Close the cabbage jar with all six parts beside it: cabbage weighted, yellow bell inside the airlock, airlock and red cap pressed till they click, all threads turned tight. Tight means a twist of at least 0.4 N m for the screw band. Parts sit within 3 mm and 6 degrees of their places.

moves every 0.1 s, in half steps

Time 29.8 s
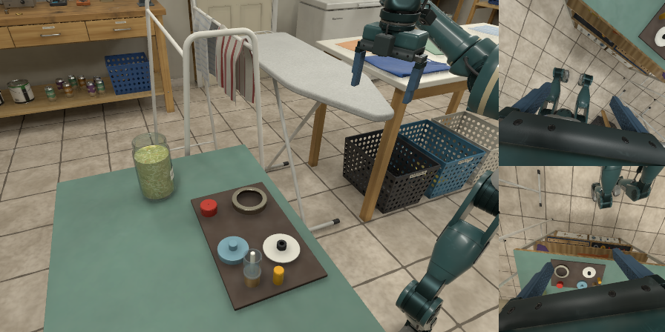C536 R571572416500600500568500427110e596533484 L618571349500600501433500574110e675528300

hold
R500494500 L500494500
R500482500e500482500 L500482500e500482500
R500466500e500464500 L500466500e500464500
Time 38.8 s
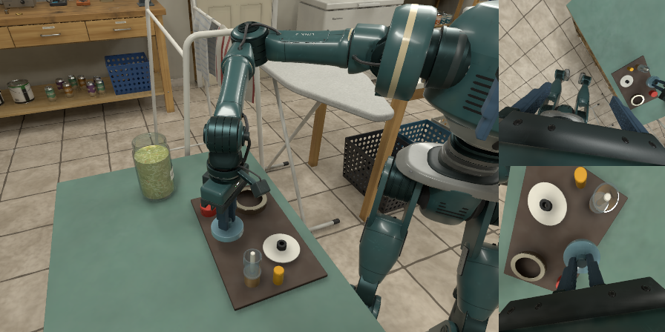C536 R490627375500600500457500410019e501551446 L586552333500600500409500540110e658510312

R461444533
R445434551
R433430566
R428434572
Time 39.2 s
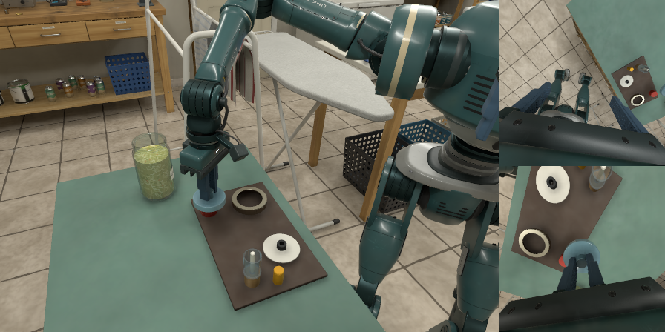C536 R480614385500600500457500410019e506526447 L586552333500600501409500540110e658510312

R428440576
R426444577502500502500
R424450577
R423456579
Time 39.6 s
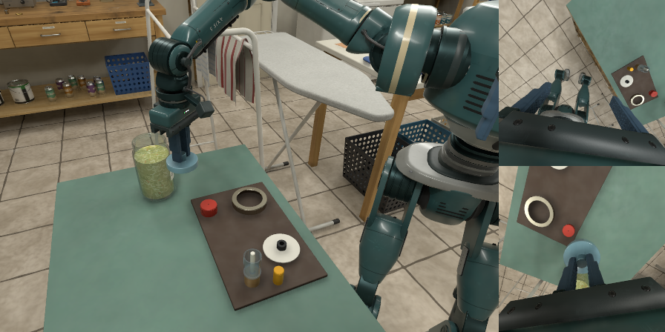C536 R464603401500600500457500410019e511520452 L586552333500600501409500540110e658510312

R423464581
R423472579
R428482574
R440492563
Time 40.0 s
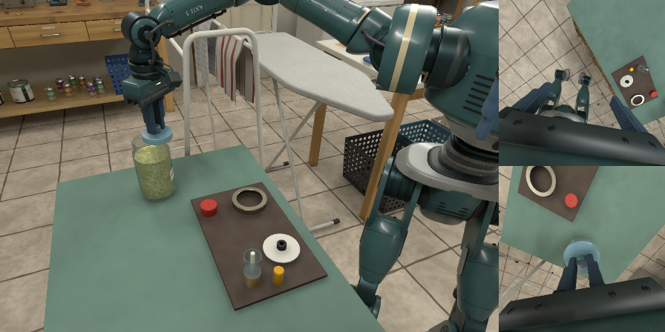C536 R447597418500600499457499410019e510523454 L586552333500600501409500540110e658510312

R456502547
R472506531
R484504516502502500500
hold
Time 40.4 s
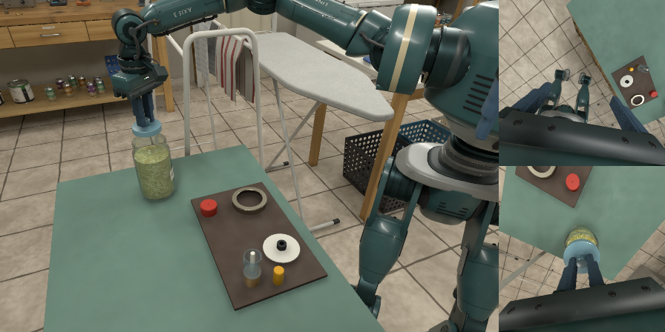C536 R440598425500600499457500410019e508528453 L586552333500600500409500540110e658510312

hold
hold
hold
R500500500
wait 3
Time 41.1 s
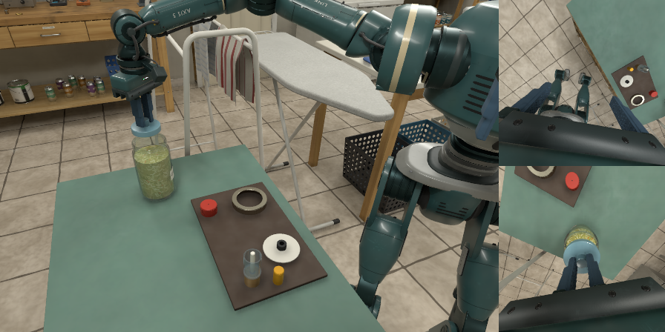C536 R440598425500600500456500410019e508528453 L586552333500600500409500540110e658510312

R502510500
R504520501
R504524501
R502522500
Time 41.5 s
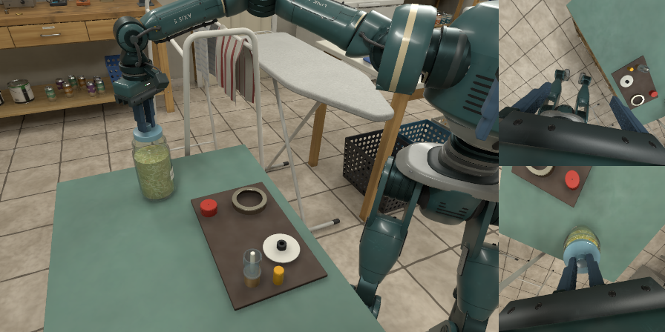C536 R440602425500600500456500410019e508529453 L586552333500600500409500540110e658510312

R500526500
R500530500
R500538502
R500542502
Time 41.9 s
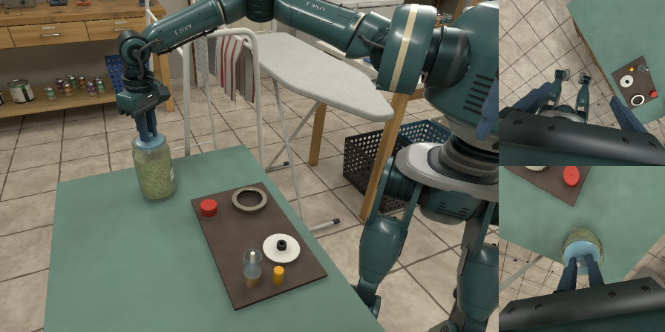C536 R440610425500600500456500410019e507531453 L586552333500600500409500540110e658510312

R500534500
R500522500
hold
R500502500
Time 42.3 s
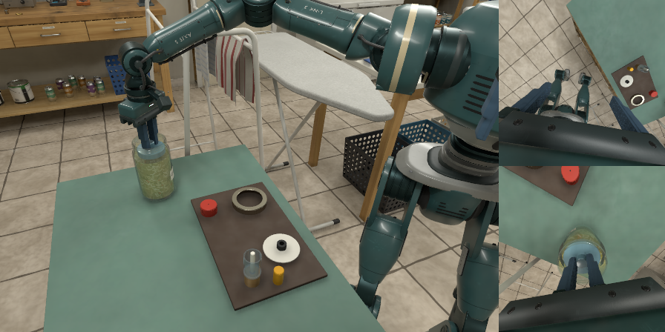C536 R440614425500600500456500410019e506534452 L586552333500600500409500540110e658510312

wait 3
R500502500
R500504500
R500504500
R500504500
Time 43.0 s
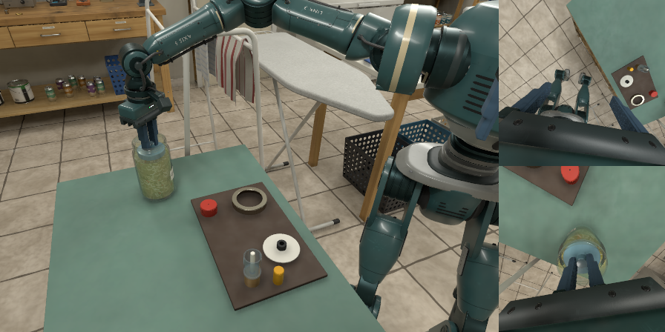C536 R440615425500600500456500410019e506534452 L586552333500600500409500540110e658510312

R502504500
hold
R500498500
hold
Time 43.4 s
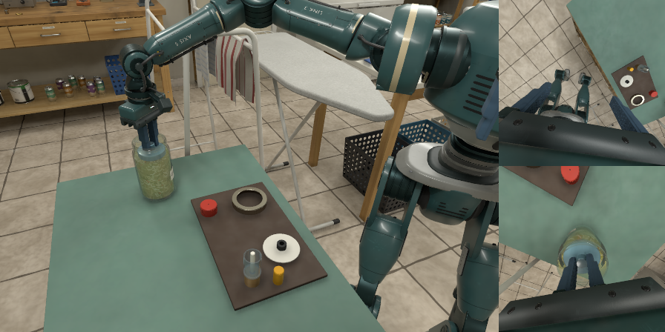C536 R440615425500600500456500410019e506534452 L586552333500600500409500540110e658510312

hold
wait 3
R502500500500500500511
hold
hold
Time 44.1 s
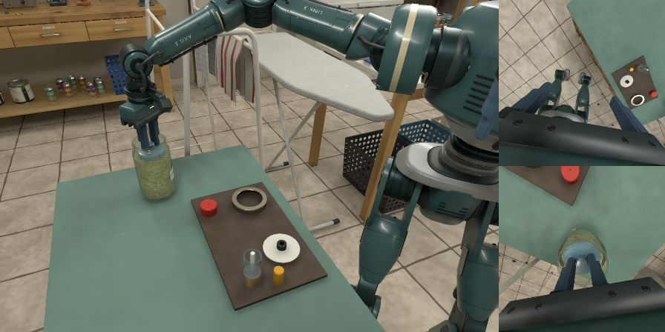C536 R441615425500600500456500410029e506534452 L586552333500600500409500540110e658510312

hold
R500496500
R500482500
R502466498
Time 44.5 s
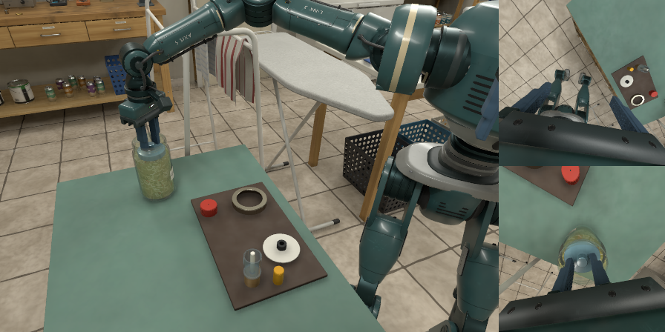C536 R441614425500600500456500410030e506533452 L586552333500600500409500540110e658510312

R505454495
R518454486500500500513
R546468470
R571486453
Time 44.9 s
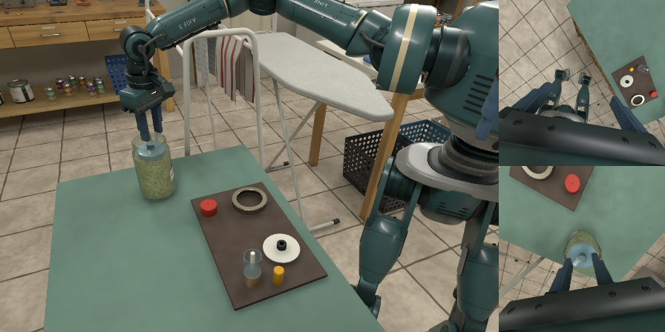C536 R445605422500600500456500410040e509526454 L586552333500600500409500540110e658510312

R590504439500498500500
R601518434
R605528433498500500500
R603534433
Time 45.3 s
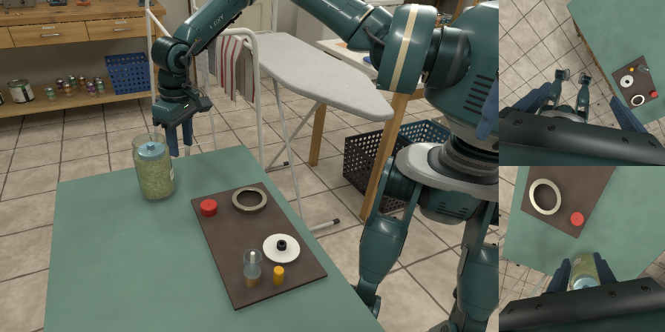C536 R463607411499600500457500410043e514517455 L586552333500600500409500540110e658510312

R604540431498500498500
R603544433
R601546434
R599548434
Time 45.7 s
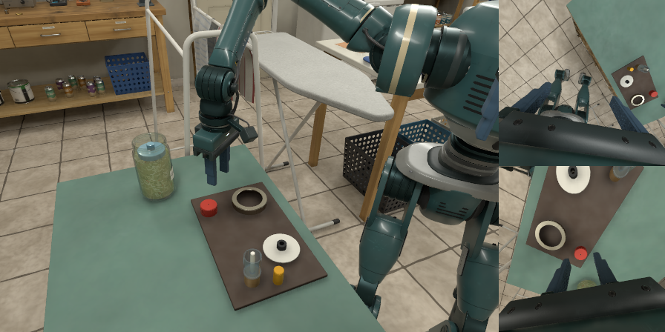C536 R486615397499600500457500410043e512517451 L586552333500600500409500540110e658510312

R601550434498500498500
R597552438
R588552445
R581552450500500498500
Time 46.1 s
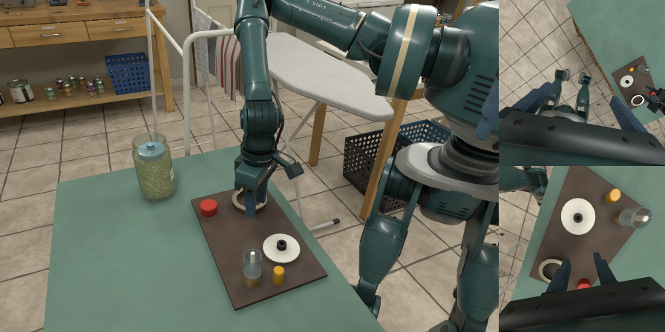C536 R506625383500600500457500410043e504532445 L586552333500600500409500540110e658510312

R568550458
R554548469498502500500e508690515
R537538478e516626502
R522526485500500500500e509564493
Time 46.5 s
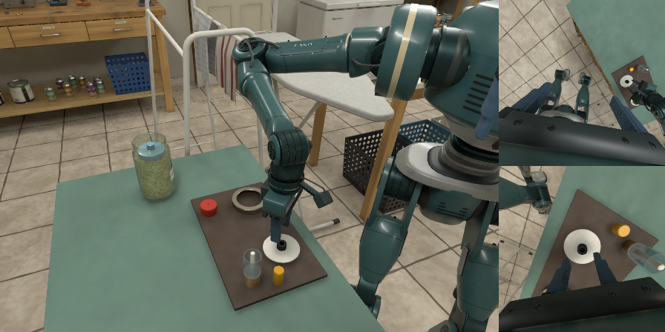C536 R520635375500600499457500410043e503567447 L586552334500600500409500541110e658510312

R509516495e505528495
hold
R502502500
hold
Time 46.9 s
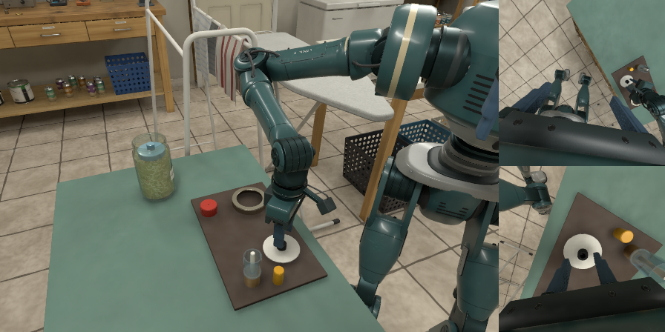C536 R521638374500600500457500410043e504570446 L586552333500600500409500540110e658510312

hold
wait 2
R498506500
R498516500
R498526500
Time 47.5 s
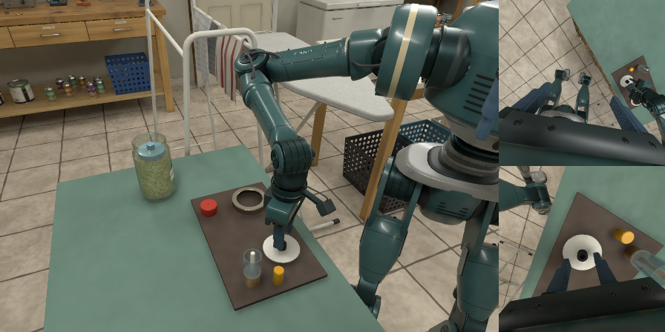C536 R521640373500600500457500410043e504572446 L586552333500600500409500540110e658510312

R498528500
R500524500
R500516500
R500508500
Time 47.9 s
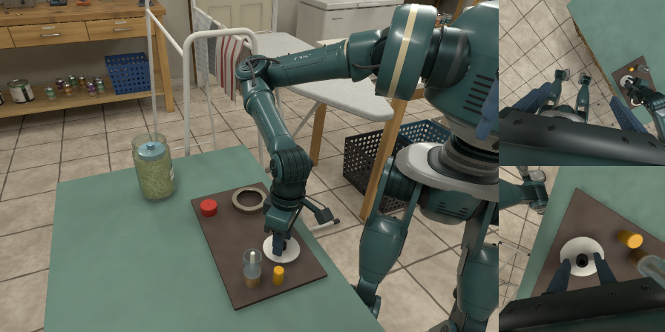C536 R521644373500600500457500410043e505575446 L586552333500600500409500540110e658510312

hold
hold
R500500500500500500460
R500500500500500500460
R500500500500500500460
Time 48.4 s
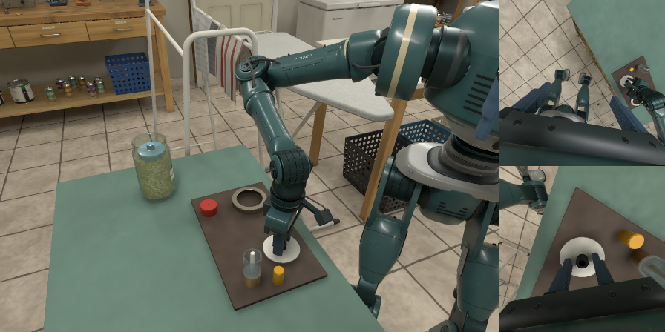C536 R521645373500600500457500410033e505575446 L586552333500600500409500540110e658510312

R500500500500500500467
hold
hold
hold
hold
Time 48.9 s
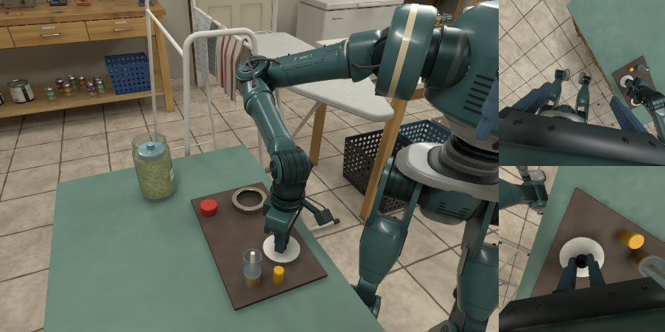C536 R521645373500600500457500410020e505575446 L586552333500600500409500540110e658510312

R500486500
R498470500
R492450503
R481436510
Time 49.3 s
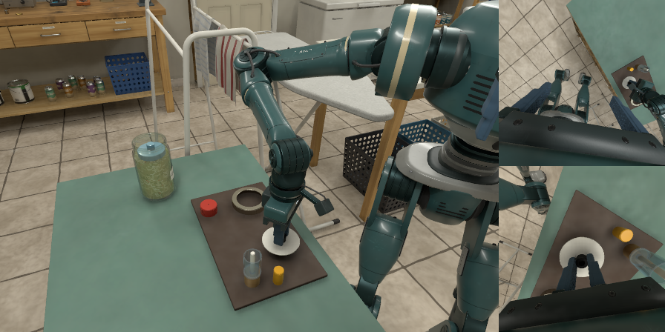C536 R520639374500600500457500410020e504570446 L586552333500600500409500540110e658510312

R467436520
R459444525e491330495
R452448528e509336493
R437446538498500500500e530354504
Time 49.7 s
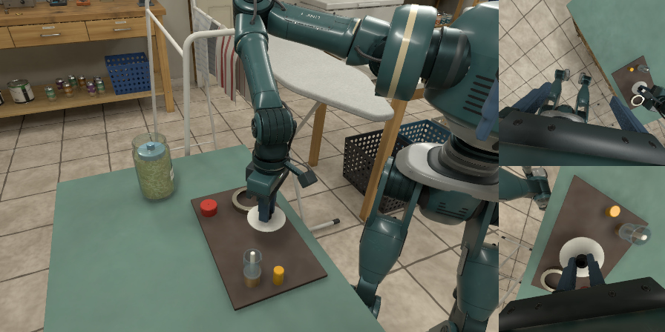C536 R511625380500600500457500410020e502538446 L586552333500600501409500540110e658510312

R419442550
R408440557500500502500
R406444561
R405450563
